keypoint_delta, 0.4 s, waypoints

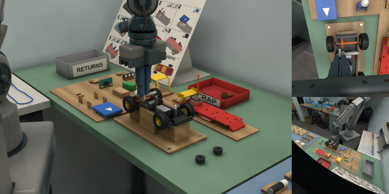R -11 376 939, 0 100 0, 78 0 62, 4. Base. Camera 476, 0 39 92, 100 1 0

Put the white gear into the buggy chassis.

R490515493512502511519497516 B500500500
